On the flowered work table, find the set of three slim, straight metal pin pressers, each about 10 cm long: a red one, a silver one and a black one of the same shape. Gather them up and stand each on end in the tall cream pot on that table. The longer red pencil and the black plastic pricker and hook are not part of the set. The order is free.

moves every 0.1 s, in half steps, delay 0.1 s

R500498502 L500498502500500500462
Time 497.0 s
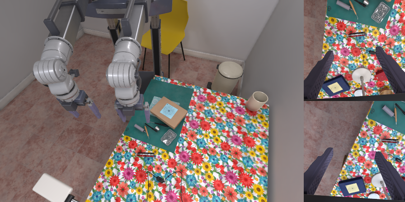C556 R426632325500600500600500491080e424569350 L475632318500600500600500491080e477569343

R494498501 L500498500500506498500
R484498500500502500500 L500496498497514492500
R466498500500506500500 L498496496496528484500
R445498498500508500500 L497494492495546474500
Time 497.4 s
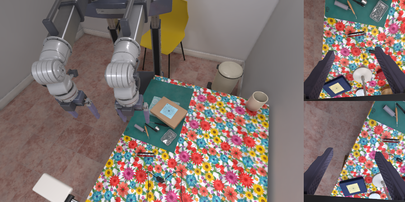C556 R424632324500600500599500490080e421569350 L475632317504600499598495483068e474569343

R434498499500510500500 L497490490497556470500
R425498498500512500500 L495486488498562466500
R428498499500512500500 L497482488502560464500
R428498499500512500500 L497478488506560463500
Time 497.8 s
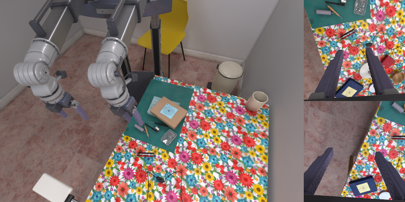C556 R411632324500600500598500483080e410569349 L474630315524597493582476448042e464569345

R430498501500510500500 L499474490510558463500
R428498503498510500500 L497470490512558461500
R428498505498510500500 L497466490514558460500
R428496507500512500500 L497462488518556460500
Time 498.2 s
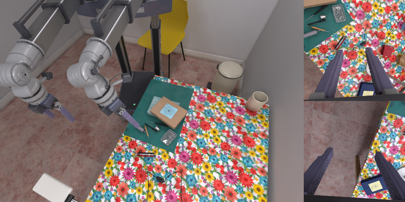C556 R397632324500600500597500476080e398569349 L474626313543589487549465420042e452569346

R428498507500512502500 L497460488520552460500
R428498507500512502500 L497456488524550457500
R429498509500510500500 L495452490526550457500
R429496511500510500500 L497450490528548457500
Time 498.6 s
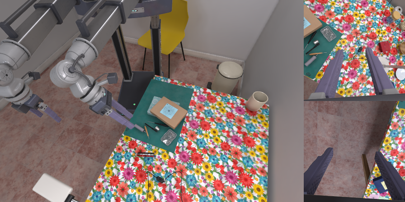C556 R383632325500600500595500469080e387569350 L473618310561577482509470405042e442569346

R429496513500510500500 L495448490530546457500
R431496513500512500500 L497444488533542454500
R441498512500510500500 L495450490530534461500
R457498509 L497460494523524469500
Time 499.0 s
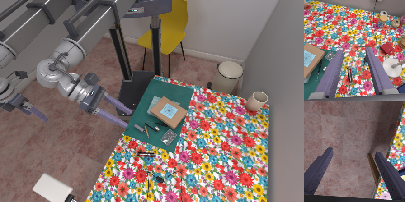C556 R370632327501600500593500462080e375569352 L472609308575563477477492403042e434569346

R477498506500504502500 L500476498512514483500
R490496505
L502494502502502498500
hold
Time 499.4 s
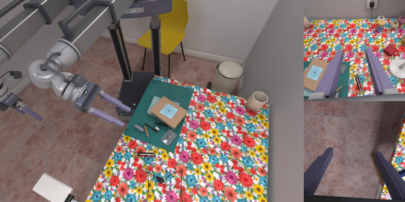C556 R367632328500600500592500460080e373569352 L472606307578558476470500404042e432569346

hold
L500498502
hold
hold
L500496504
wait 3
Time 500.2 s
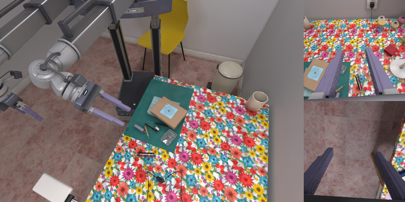C556 R367632328500600500592500460080e373569352 L472606308578558476471500404042e432569346

R500498502 L502498502
R500502502 L502502502
R500508502e498510500 L502508502e500510500
R500516502e498520500 L500516502e500520500
R500524502e498528500 L500524502e500528500
R500534502e498536500 L500534502e500536500
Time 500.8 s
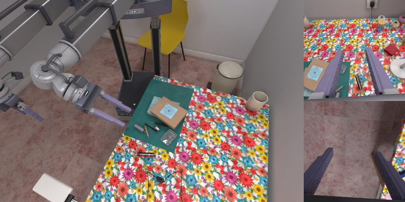C556 R367635328500600500592500460080e373572352 L472608308578558476471500404042e432572346

R500542502e500544500 L502542502e500544500
R502550502e500548500 L502550502e502548500
R502554500e500550500 L502554502e504550500
R502562500e500552500 L500562502e504552500
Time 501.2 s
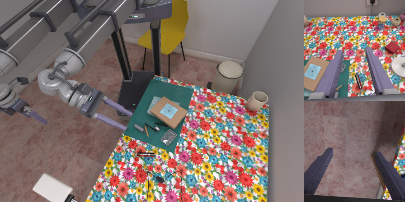C556 R367643328500600500592500460080e373581352 L472617308578558476471500404042e432581346

R500560502e498550500 L500558502e504550500
R500562502e498552502 L500558502e502552500
R500562502e498550502 L500556502e502550500
R502560502e500550500 L500554502e502550500
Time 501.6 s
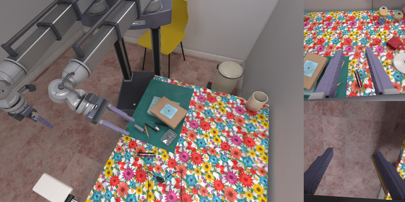C556 R367653328500600500592500460080e373591352 L472628308577559476470500404042e432591346

R502560502e500550502 L502552502e500550500
R502562502e500550502 L502556502e502550500
R500562502e498550500 L500556502e502550500
R500562502e498550502 L500556502e502550500
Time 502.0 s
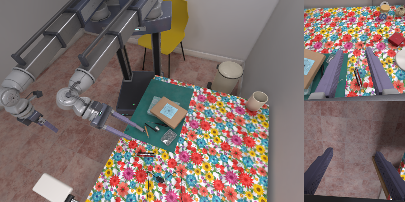C556 R367663328500600500592500460080e373601352 L472638308577560477471500404042e433601346

R500560502e498550502 L500552502e500550502
R500560502e500552500 L500552502e500552502
R500562502e500552500 L500554502e500552500
R500562502e500552500 L500556502e502552500
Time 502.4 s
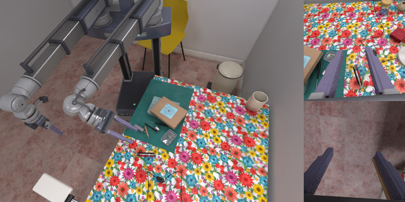C556 R367673328500600500592500460080e373611352 L472648308577559476471500404042e432611346

R502562502e500550500 L502556502e502550500
R502562502e500550500 L502554502e502550500
R502564500e500552500 L502556502e502552500
R500564500e498552500 L500556502e500552500
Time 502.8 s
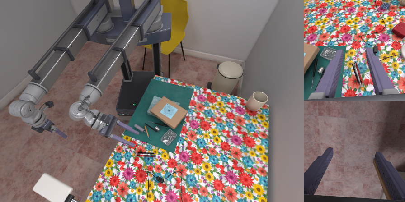C556 R367683328500600500592500460080e373621352 L472658308577560477471500404042e432621346

R500562500e498552500 L500554502e500552500
R500562502e498552502 L500554502e500552500
R500560502e500552502 L500552502e500552500
R500562502e500552502 L500554502e500552500
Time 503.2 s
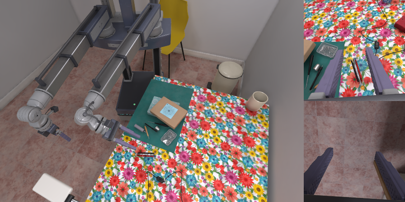C556 R367693328500600500592500460080e373631352 L472668308577559477471500404042e432631346

R500562502e500552502 L500556502e502552500
R502562502e500550502 L500554502e502550500
R502560502e500550502 L502552502e500550500
R502560502e500550502 L502552502e500550500
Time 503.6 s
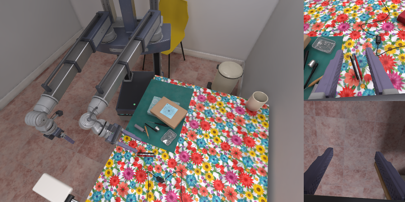C556 R367703328500600500592500460080e373641352 L472678308577559477471500404042e432641346

R500562502e498552500 L500554502e502552500
R500562502e498552500 L500556500e502552500
R500560500e498550500 L500552500e500550500
R500554500e500550500 L500548502e498550500
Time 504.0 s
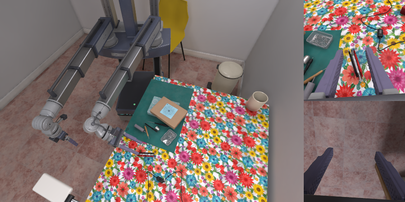C556 R367713328500600500592500460080e373651352 L472688308577559477471500404042e432651346

R500546500e500550500 L500540502e496550502
R500536502e500538502 L500532502e496538502
R500522502e500526502 L500520502e498526500
R502510502e500514502 L502510502e500514500
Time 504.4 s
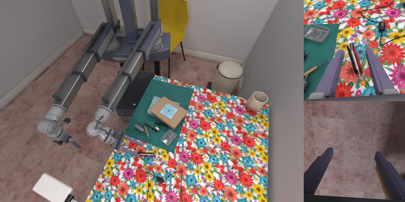C556 R367722328500600500592500460080e373659352 L472695308578558476471500404042e432659346

hold
hold
hold
R500500502 L500500502
R500510502e498514502 L500510502e500514500
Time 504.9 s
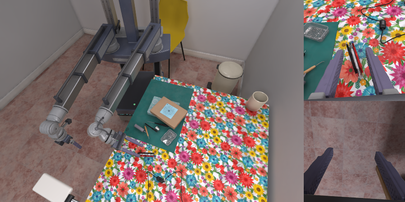C556 R367723328500600500592500460080e373660352 L472696308578558476471500404042e432660346

R500528502e498530502 L500528502e500530500
R500542500e498544500 L500542500e500544500
R500548500e498550500 L500548500e500550500
R500540500e498544500 L500540500e500544500
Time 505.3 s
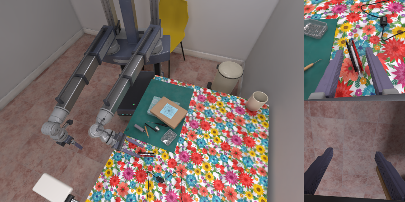C556 R367729328500600500592500460080e373667352 L472702308578558476471500404042e432667346

R500524502e500526502 L500524502e500526502
hold
hold
hold
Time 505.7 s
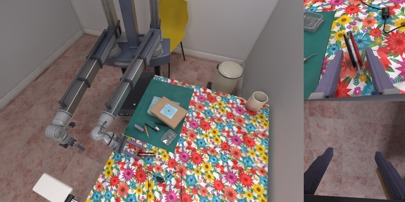C556 R367733328500600500592500460080e373670352 L472707308578558476471500404042e432670346

hold
hold
L502500502500500502500
L502502500500500504500
L504506500501500506500
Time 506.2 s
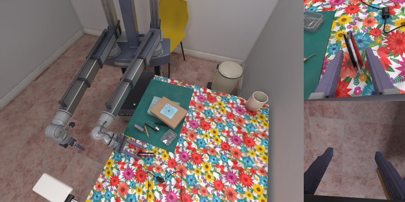C556 R367733328500600500592500460080e373670352 L472707308577559476471500404042e432670346

L504508498501500506500
L504508500501500506500
L502506500501500506500
L502508502501500506500
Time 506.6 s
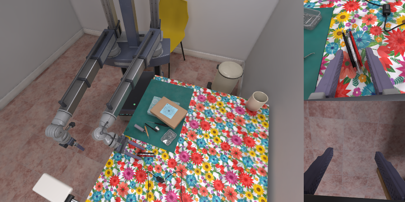C556 R367733328500600500592500460080e373670352 L472709307575562477471500404042e434670346

L500508500503500506500
L502508500503500506500
L500498502500500500500
hold
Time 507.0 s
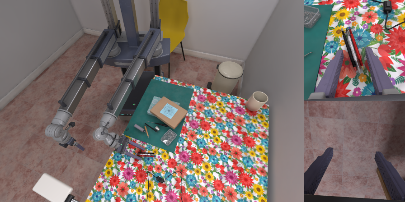C556 R367733328500600500592500460080e373670352 L472710307574563477471500404042e434670345

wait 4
L502498500498500500472
hold
hold
L502498502500500500500
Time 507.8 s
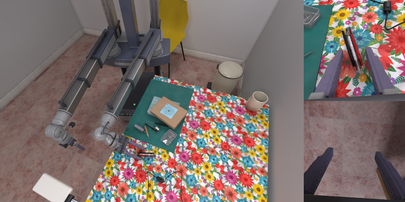C556 R367733328500600500592500460080e373670352 L472710307574563477471499404038e434670346

L500498500
hold
hold
hold
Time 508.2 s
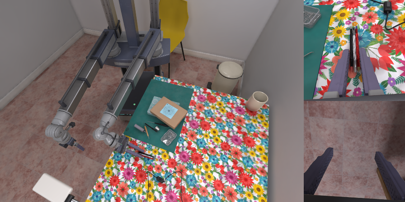C556 R367733328500600500592500460080e373670352 L472710307574563477470500404018e434670346

hold
L500498502500500500506
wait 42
R500496502 L502496500
R500488502e500492500 L502488500e500492500
R500474500e500478500 L502474500e500478500
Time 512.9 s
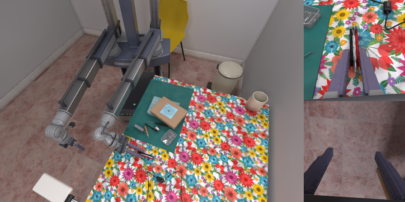C556 R367733328500600500592500460080e373670353 L472710307574563477471500404018e434670346

R500456500e500462500 L500456502e500462500
R500442502e500452500 L500442502e498452502
R502430502e500448500 L500430502e494448503
R502432502e500448500 L500432502e494448503
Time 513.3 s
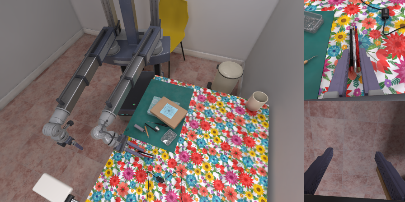C556 R367726328500600500592500460080e373661353 L472702307575562477471500404018e434661346

R502432500e500448500 L500436502e496448502
R500432502e500450500 L500440502e500450500
R500434502e500450500 L502442502e500450500
R500434502e500450500 L502442502e500450500
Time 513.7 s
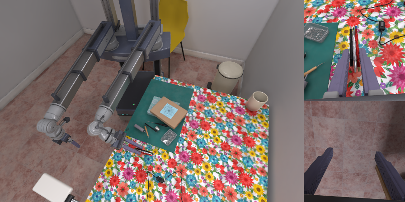C556 R367716328500600500592500460080e373651352 L472691307575561476471500404018e434651346

R500434500e500450500 L502440502e500450500
R500438500e500448500 L500444500e500448500
R500450502e500454500 L500456500e504454498
R500468502e500472500 Le504472498
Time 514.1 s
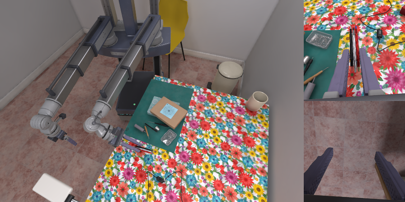C556 R367706328500600500592500460080e373642352 L472682307575562477471500404018e434642346

Re500490500
L500498502
hold
hold
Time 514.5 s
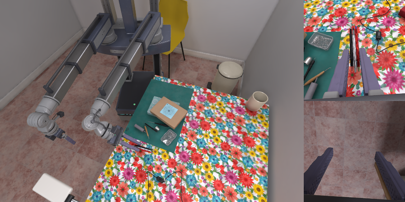C556 R367703328500600500592500460080e373640352 L472680307574563477471500404018e434640346

hold
L515496509494496501500
L534494515486490503500
L565492529472480505500
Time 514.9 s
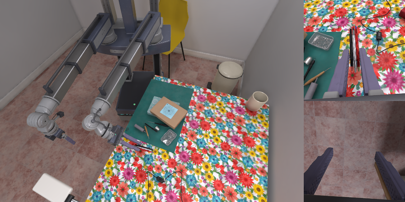C556 R367703328500600500592500460080e373640352 L475680308574563477473496404018e436640347

L590492539463472508500
L614490551453464511500
L624488555447462512500
L631488559443460512500
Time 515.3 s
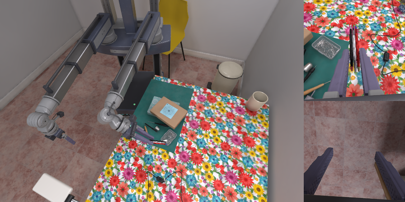C556 R367703328500600500592500460080e372640352 L494679316575561475495468405018e453640357

L631488559443460514500
L633488557443460514500
L633486559441460514500
L631486557441462514500
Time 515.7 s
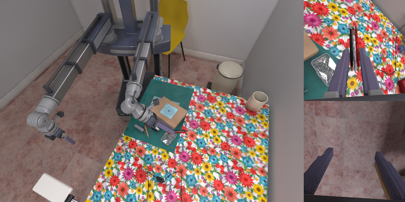C556 R367703328500600500592500460080e372640352 L519677327577558473521436426018e474640369

L631486557441462514500
L631488557443462516500
L633488559441462516500
L633488559441464516500
